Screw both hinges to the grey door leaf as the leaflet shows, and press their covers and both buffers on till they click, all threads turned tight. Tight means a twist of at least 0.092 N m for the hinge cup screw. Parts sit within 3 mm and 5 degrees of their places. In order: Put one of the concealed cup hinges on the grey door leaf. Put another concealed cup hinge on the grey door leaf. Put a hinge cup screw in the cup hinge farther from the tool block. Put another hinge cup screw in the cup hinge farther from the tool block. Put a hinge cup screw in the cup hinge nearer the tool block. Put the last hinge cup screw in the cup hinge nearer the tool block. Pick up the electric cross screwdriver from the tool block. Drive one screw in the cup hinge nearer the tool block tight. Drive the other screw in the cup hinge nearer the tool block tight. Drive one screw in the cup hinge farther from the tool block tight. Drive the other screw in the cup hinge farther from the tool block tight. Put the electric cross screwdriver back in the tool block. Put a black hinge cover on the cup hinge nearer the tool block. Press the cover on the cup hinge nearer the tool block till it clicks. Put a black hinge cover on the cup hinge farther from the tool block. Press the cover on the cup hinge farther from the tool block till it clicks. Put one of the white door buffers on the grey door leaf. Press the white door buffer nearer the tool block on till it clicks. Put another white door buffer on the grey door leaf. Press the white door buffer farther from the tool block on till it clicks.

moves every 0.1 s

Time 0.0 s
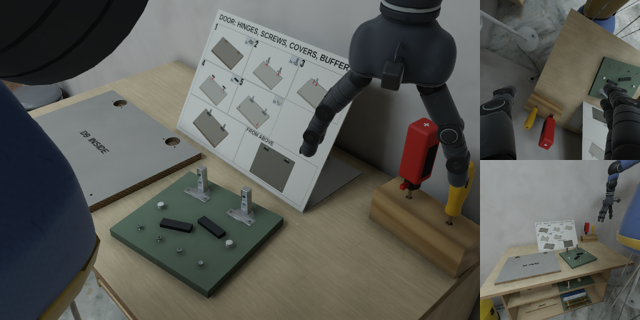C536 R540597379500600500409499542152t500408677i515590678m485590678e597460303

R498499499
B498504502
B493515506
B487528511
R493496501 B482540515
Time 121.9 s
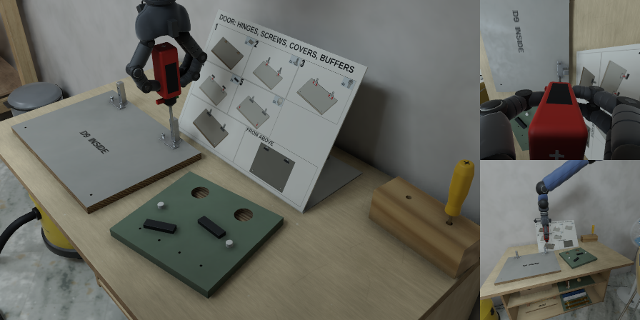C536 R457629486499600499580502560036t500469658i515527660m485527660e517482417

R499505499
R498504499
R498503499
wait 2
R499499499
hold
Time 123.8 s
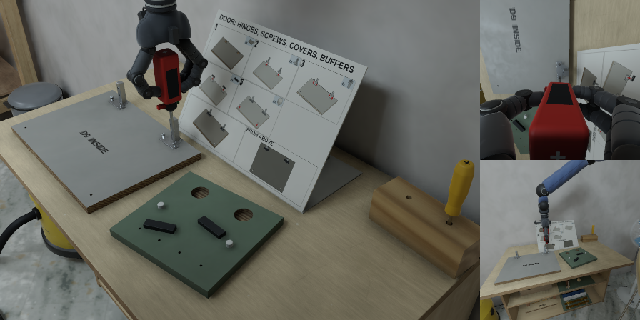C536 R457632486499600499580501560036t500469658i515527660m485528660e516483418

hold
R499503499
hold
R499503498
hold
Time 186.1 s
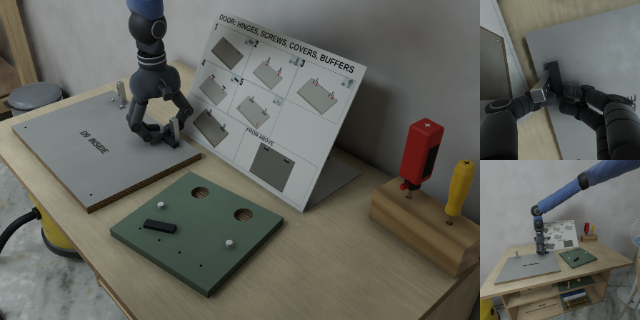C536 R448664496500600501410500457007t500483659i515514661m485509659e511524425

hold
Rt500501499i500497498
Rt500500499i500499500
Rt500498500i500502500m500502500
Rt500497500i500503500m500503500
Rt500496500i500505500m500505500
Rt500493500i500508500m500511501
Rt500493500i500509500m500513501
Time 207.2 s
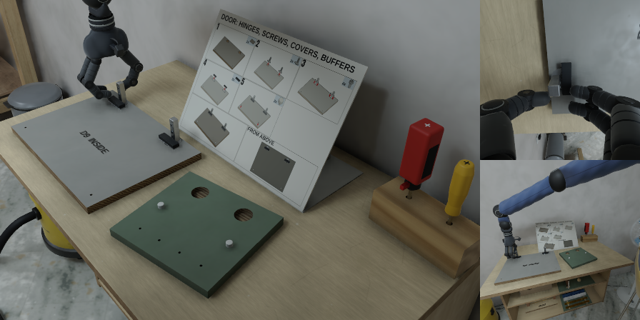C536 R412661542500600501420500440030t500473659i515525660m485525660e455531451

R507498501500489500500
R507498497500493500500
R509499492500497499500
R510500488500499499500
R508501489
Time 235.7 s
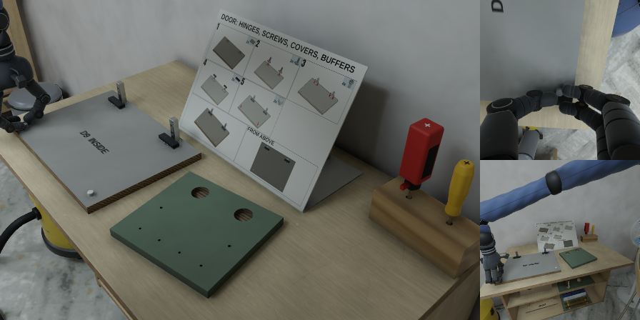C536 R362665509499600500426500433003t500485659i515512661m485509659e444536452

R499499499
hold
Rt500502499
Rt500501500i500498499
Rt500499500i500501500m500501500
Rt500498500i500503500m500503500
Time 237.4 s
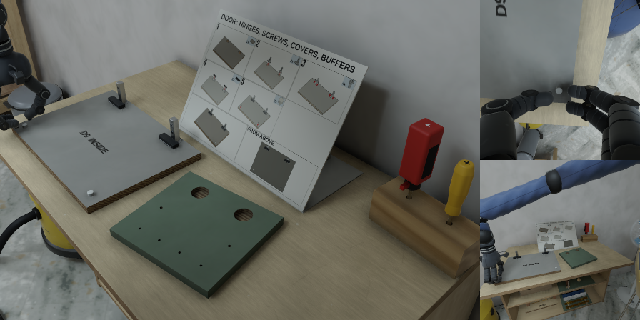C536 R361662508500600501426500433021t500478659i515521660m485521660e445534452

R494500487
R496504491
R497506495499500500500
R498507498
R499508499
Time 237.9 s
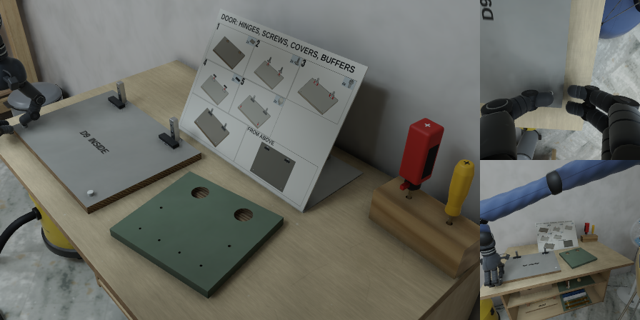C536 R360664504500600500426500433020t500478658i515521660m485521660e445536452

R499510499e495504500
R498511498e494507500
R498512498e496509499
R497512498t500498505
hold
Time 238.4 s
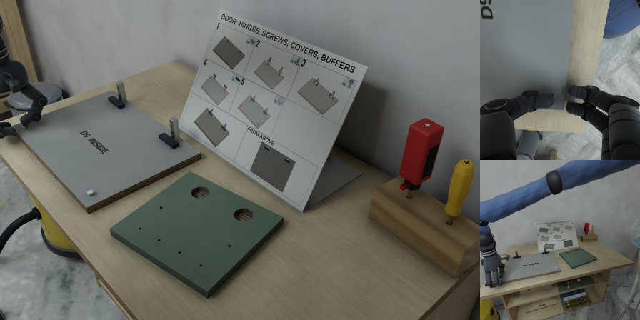C536 R361666505500600501426501433019t500480654i515521660m485521660e444536452

R497511497t500497507
Rt500497508
Rt500496509
hold
R496510497t500495510
R497506497t500494510
R497500497499500501500
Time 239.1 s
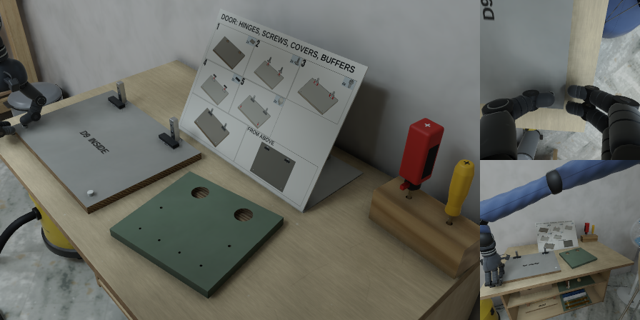C536 R360665505501600501425501433019t500480658i515521660m485521660e444535452

R499490499t500493509
R501480500499500500500t500488507i500504500m500504500
R502468500t500481503i500513500m500513500
R500459499500500500500t500488497i500514501m500514501e505473502
R499454499t500495495e501458503
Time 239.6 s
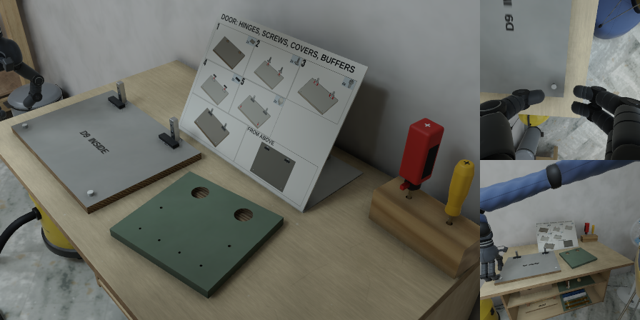C536 R361651505501600501425501433048t500462664i515533661m485532661e447527453

R499454499e498456504
R499457499
R499463500t500501499e501469500
R499473500e495473500
R499483500e494479500
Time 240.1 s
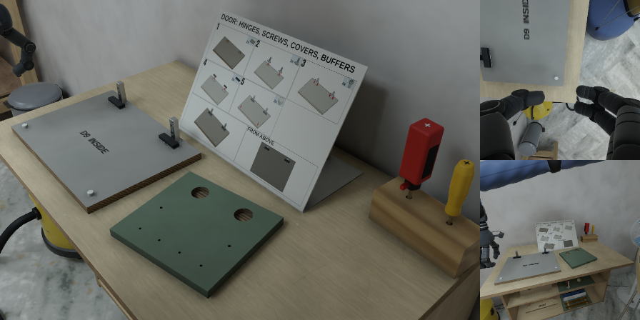C536 R361632505501600501425501433049t500463660i515535661m485535661e448507453

R499492499e496490500
R500495499
hold
R499499499
hold
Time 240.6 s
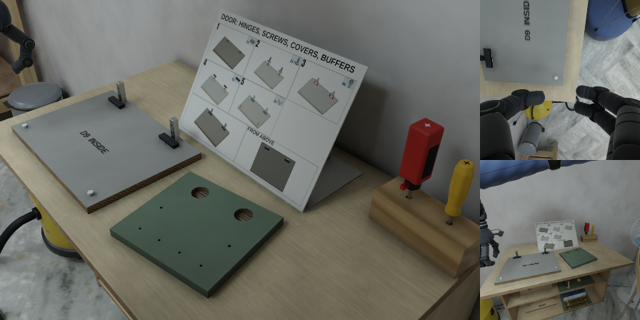C536 R361631505501600501425501433049t500463660i515535661m485535661e447504453

hold
hold
hold
hold
hold
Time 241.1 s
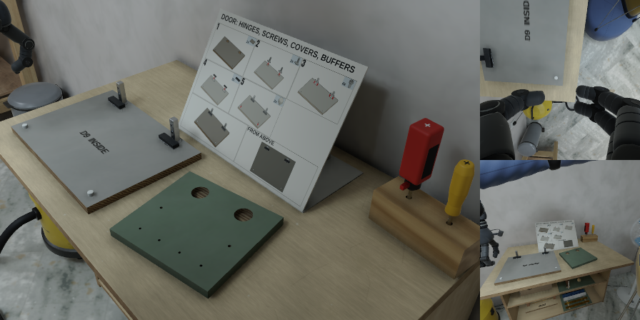C536 R361631505501600501425501433049t500463660i515535661m485535661e447504453

done
